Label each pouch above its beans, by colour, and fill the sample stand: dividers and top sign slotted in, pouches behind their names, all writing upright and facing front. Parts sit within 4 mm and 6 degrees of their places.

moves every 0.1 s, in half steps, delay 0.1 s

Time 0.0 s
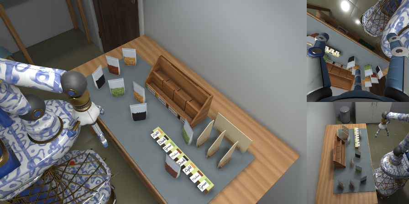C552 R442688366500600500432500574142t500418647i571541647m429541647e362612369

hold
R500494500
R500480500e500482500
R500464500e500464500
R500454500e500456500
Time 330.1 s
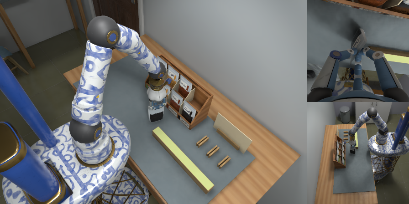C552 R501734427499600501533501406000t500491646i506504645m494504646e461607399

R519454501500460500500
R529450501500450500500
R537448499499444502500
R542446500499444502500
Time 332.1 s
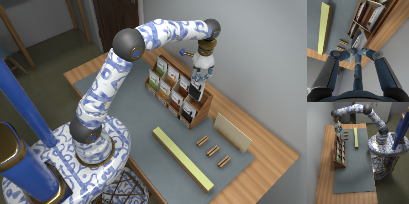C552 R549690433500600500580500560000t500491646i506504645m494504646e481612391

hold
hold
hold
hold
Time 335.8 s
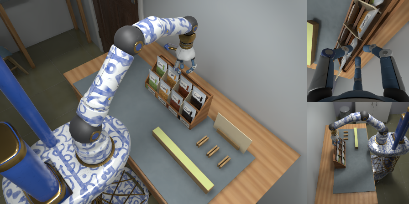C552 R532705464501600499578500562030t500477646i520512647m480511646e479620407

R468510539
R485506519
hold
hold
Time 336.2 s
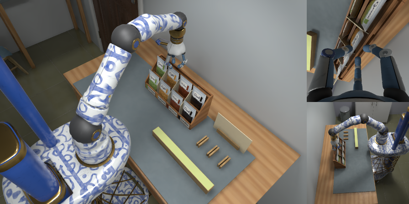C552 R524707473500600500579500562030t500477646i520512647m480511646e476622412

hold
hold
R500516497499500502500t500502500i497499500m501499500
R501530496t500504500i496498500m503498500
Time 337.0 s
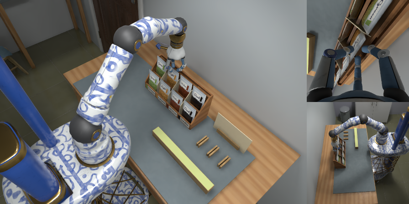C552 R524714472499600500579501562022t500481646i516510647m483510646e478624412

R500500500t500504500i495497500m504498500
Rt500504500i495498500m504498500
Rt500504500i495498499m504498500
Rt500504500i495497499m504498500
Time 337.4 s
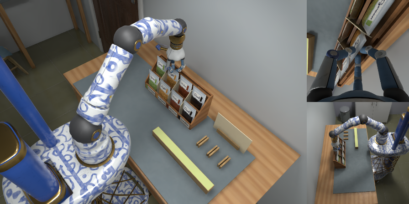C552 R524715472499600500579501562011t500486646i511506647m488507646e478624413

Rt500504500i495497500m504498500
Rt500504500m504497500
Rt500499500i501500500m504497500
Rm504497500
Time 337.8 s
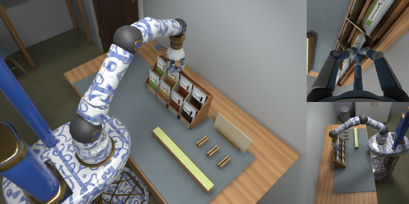C552 R524715472499600500579501562004t500489647i507505647m491506647e478624413

Rt500502499i498498499m502498499
Rt500507497i492495496m506496496
Rt500511496i487492493m510494493
Rt500513494i485491490m513492490
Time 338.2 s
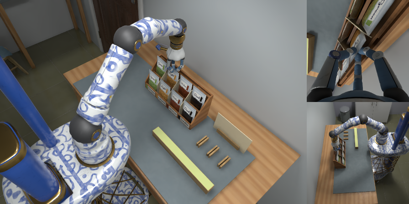C552 R524715472499600500579501562001t500489647i507504647m493504647e478624413

Rt500512494i486492491m513492491
hold
Ri486491491
hold
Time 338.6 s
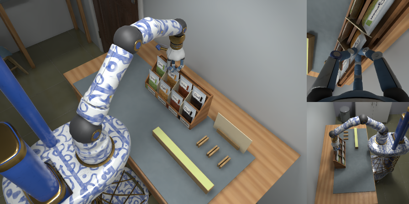C552 R524715472499600500579501562000t500491646i506504646m494504646e478624413

hold
R501494498
R501490498500498500500
hold
hold
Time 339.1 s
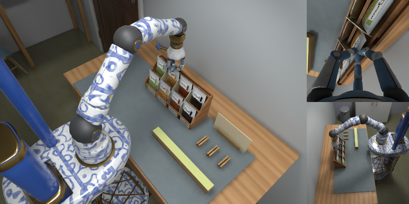C552 R524714472499600500578501562000t500491646i506504646m494504646e478624412

hold
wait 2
R500502500503500500500
R500504500504502501500
R500506497
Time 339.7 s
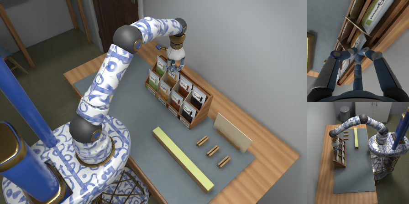C552 R524714472499600501578500562000t500491646i506504646m494504646e478623412

R500508497
R500504500
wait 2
Rt500505497i493496496m506496496
R500498500t500499500i499500500m501500500
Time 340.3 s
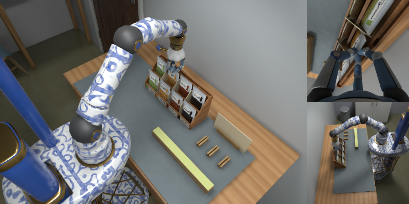C552 R524715472499600502579500562000t500491646i506504646m494504646e478623412

Ri501500500m499500500
Rt500499500i501501500m499501500
Rt500499499i502501499m498501499
Rt500498499i502501499m498501499
Rt500491500i509505500m492504500
R500496500t500487500i513507500m488506500
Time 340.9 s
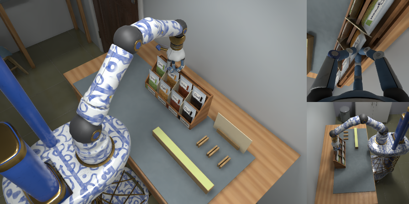C552 R524715472499600502579500562006t500487646i508505646m491506646e478623412

R500478500t500491501m490506501
R501462498t500496500
R503462495500510500500
R506472492500522500500
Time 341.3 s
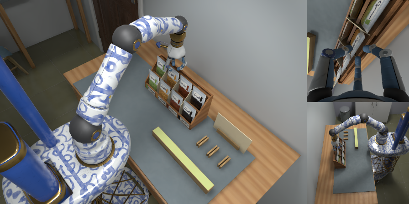C552 R525710472499600502579500561030t500477647i520512646m481511646e477622411

R513480485500536500500m499500500
R524484476500548500500
R536486462499554502500
R543488452499558502500
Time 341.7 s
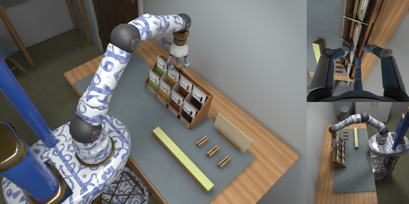C552 R530705467499600502595500530031t500477646i520512646m480512647e477620409

R551490445500560500500
R554492440498558499500
R554494440500556500500
R557494440500558500500
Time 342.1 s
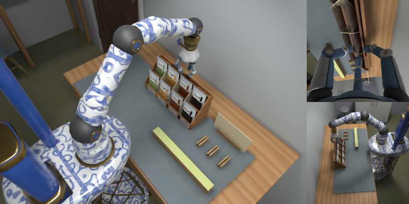C552 R541703454500600502599501485031t500477646i520512646m480512647e479619405

R554496440499558502500
R554498440499558502500
R550500442500556500500
R549504444500556500500
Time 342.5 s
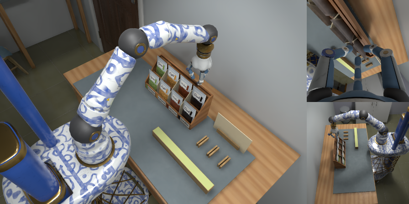C552 R552703443499600502586502449031t500477646i520512646m480512647e483620403

R549508444500558500500
R545510449499558502500
R543514449499558502500
R542518451498556499500
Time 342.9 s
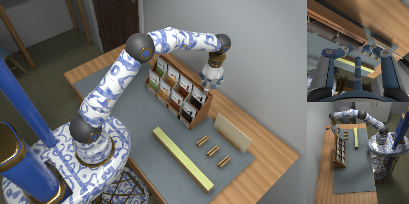C552 R563705430499600502551502414031t500477646i520512646m480512647e490624401

R540522453498556499500
R539524454500558500500
R539528454500558500500
R541530455498558499500
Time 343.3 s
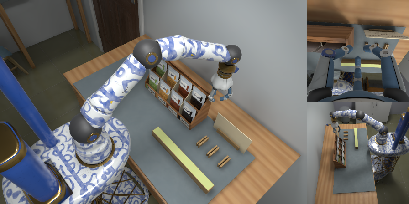C552 R572711419499600502509502400031t500477646i520512646m480512647e496629400

R541532455498558499500
R539532454498558499500
R539534454500558500500
R538534456500556500500
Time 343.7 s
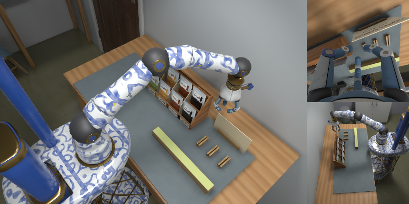C552 R581718410499600501465501406031t500477646i520512646m480512647e503637398

R541536455498556499500
R540534457500556497500
R532530464501548498500
R526524469500538500500
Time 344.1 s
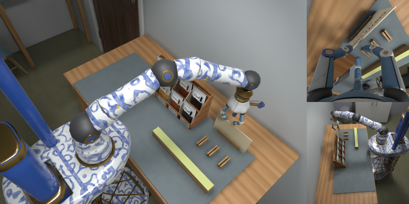C552 R589725401500600501434500425031t500477646i520512646m480512647e508645395

R517516480500526500500
R510508490500514497500
R503502495500506497500
R501500498
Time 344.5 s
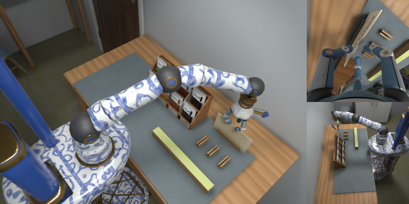C552 R592728397500600501422501438031t500477646i520512646m480512647e512650392

hold
hold
hold
R500518500t500505500i497498500m504498500
R501534498
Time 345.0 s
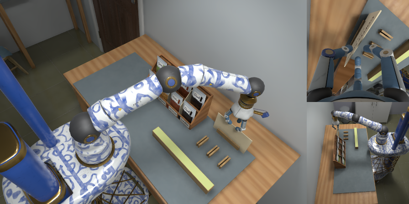C552 R592729397501600501422501438030t500478646i520512646m480511647e512650392

R503538500m504498500
R502532501502500501500t500505500i497498500m504497500
R500520500t500505500i497498500m504497500
Ri497498500m504497500
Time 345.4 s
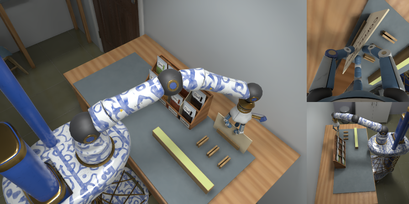C552 R592736397500600501422501438018t500484646i517510646m485508647e514654392

Rt500505500i497498500m505498500
Rt500505500i497498500m505498500
Ri497498500m505498500
Rt500505500i496498500m505497500
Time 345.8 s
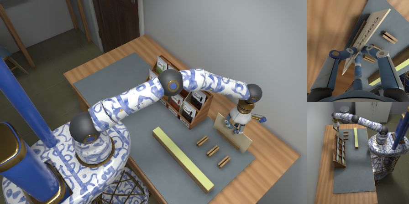C552 R592736397500600501422501438010t500489647i514508646m489507647e514654392

Rt500499500i496498500m500499499
Rt500499500i496498500
Ri496497500
Ri496497500
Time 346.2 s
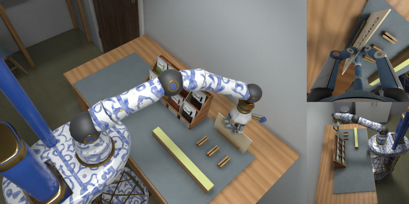C552 R592736397500600501422501438007t500488647i510506647m490506646e514654392

Ri496497500
Ri495497499
Rt500507497i493495496m506496497
Rt500516491i483489487m517490489
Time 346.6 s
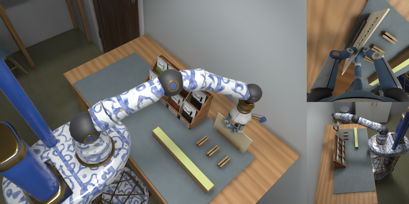C552 R592736397500600501422501438004t500488647i506504647m491505646e514654392

Rt500524485i475484477m526485480
Rt500524484i474483476m525485479
Ri475484477m525485479
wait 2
R500478500
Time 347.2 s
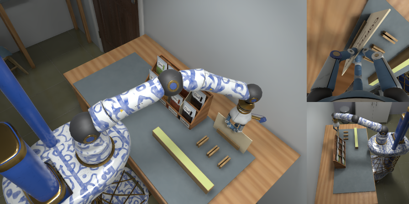C552 R592736397500600501422501438000t500491646i504504645m494504644e514654392

R500456500
R497446500500496500500
R499446502500490500500
R495450507497474500500
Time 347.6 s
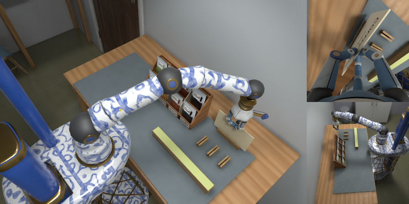C552 R592727397500600501423501436000t500491646i504504645m494504644e512649391

R494452513498458499500
R486450524498446499500
R482446529497442500500
R479446537497440500500
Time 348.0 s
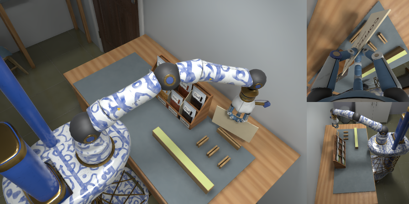C552 R591718400501600500444501417000t500491646i504504645m494504644e510645392

R476446542497440500500i476483478
R475446543497442500500
R472444547497440500500
R474446545496440499500
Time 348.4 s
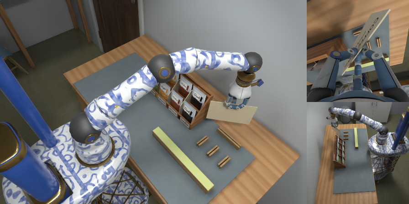C552 R585705410501600498492499400000t500491646i504504645m494504644e504637395

R474446545496442499500
R475448543496442499500
R474450545494440501500
R472452547494440501500
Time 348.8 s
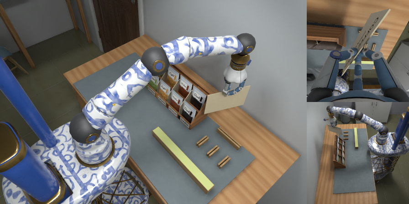C552 R580694419504600496531495405000t500491646i504504645m494504644e500633398

R470454547494440501500
R467458548496442502500
R466462549496442502500i474484477
R462468551493442503500
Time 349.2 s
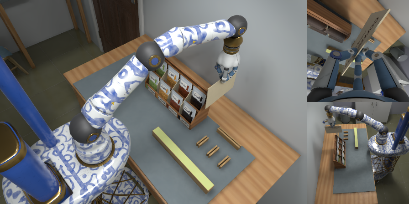C552 R572683430506600494574492433000t500491646i504504645m494504644e495629401

R459472552493440503500
R457476555496440502500
R455482554498442503500
R454490556497442505500
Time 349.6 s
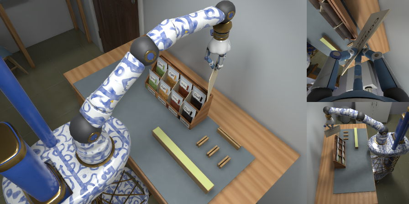C552 R565678441507600493594491467000t500491646i504504645m494504644e491628404

R451496556497440505500
R448504557498442506500
R444510556497440508500
R444516556499442509500
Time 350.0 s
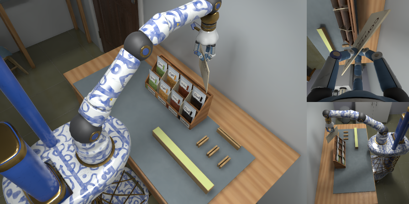C552 R552678454506600494598495517000t500491646i504504645m494504644e485626408

R445522552503444509500
R447524541506450509500
R454524531506458509500
R471518521504474505500
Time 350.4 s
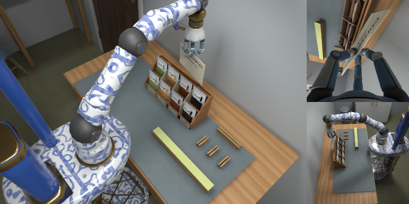C552 R542682464503600497586499551000t500491646i504504645m494504644e481624410

R485510511502486504500
R492504504
R497500500502498501500
hold
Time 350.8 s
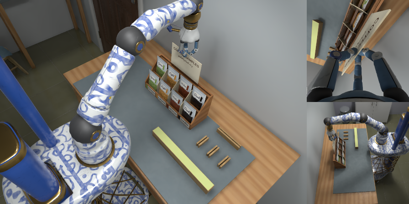C552 R537685467500600499578501563000t500491646i504504645m494504644e480623410

R501498498
hold
hold
hold
R502510501
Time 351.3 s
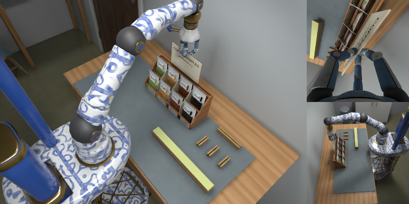C552 R537685467500600500578501563000t500491646i504504645m494504644e480623409

R503520502497500500500
R505520503
R505514503499498502500
R503510502
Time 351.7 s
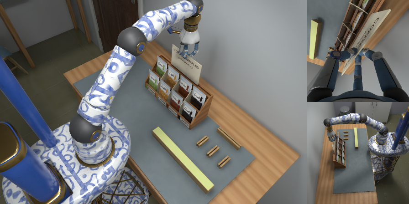C552 R538688468499600498577502563000t500491646i504504645m494504644e482625411

R503510502
R500510500
R498512499e492498504
R498516499
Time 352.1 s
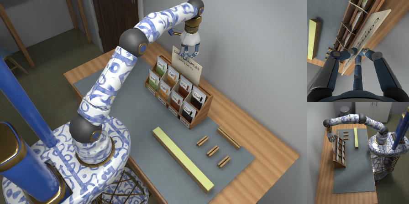C552 R538691468498600498577502564000t500491646i504504645m494504644e482626412

R498522499
R500526497
R500526500
R500522500
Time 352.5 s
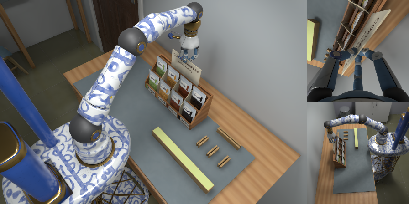C552 R538696468498600498577502564000t500491646i504504645m494504644e481626412

R500514500
R498506499
hold
hold
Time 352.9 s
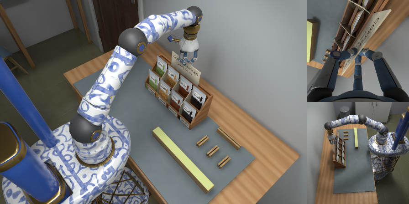C552 R538699468499600498577502564000t500491646i504504645m494504644e481626412

hold
Rt500512494i486491490m513492491
Rt500501500i499500500m501500500
Rt500499500i501500500m499500500
R500500500t500499500i501501500m499501500
Rt500498499i501500499m499500499
R500496500t500498499i502501499m498501499
R500476500t500491500i510505500m492504501
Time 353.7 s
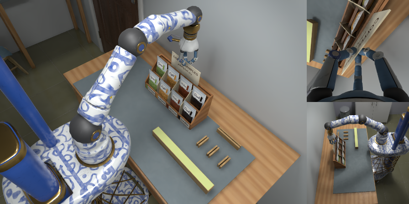C552 R538699468498600498577502564005t500487646i507506646m492506644e481626412

R498456499t500487500i513506501m489506502
R490450490t500491501
R478456480m494503501
R458474466i503501500
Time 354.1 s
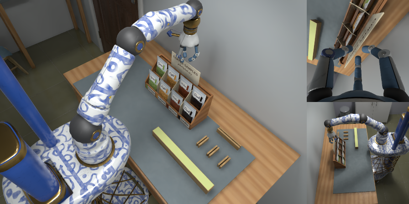C552 R536689466499600498577502564028t500477647i519511647m481511646e479622410

R441490452m498500500
R431496445i501500500m499500500
R431498445
R445500457
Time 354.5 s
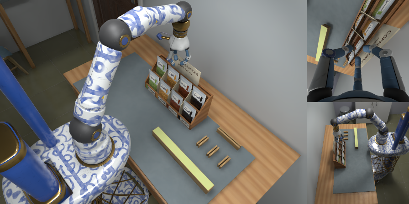C552 R523688456499600499577501564030t500477647i520512646m480511646e470611402

R463500472
R483500486
hold
hold
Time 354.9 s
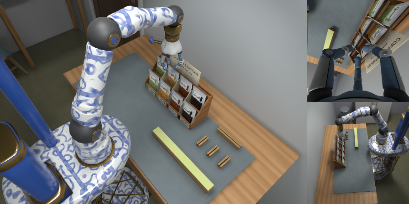C552 R517688451499600498577502564030t500477647i520512646m480511646e463605395

R500500500
hold
hold
hold
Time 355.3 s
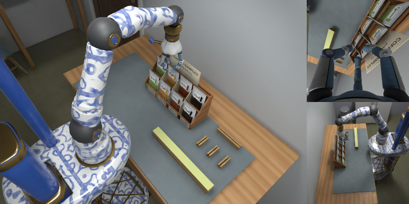C552 R517688451499600498577502564030t500477647i520512646m480511646e463605395

hold
hold
hold
hold
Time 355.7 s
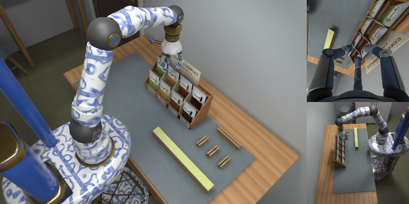C552 R517688451499600498577502564030t500477647i520512646m480511646e463605395

hold
hold
hold
hold
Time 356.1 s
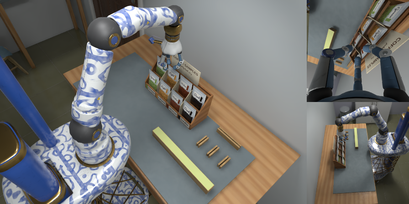C552 R517688451499600498577502564030t500477647i520512646m480511646e463605395

hold
hold
hold
hold
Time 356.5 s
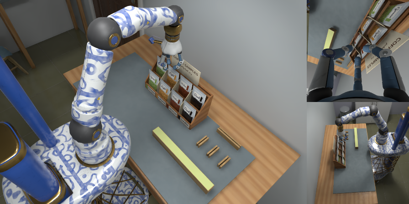C552 R517688451499600498577502564030t500477647i520512646m480511646e463605395

hold
hold
hold
hold
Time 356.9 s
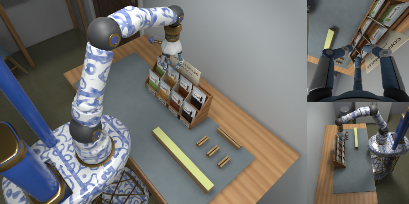C552 R517688451499600498577502564030t500477647i520512646m480511646e463605395

done
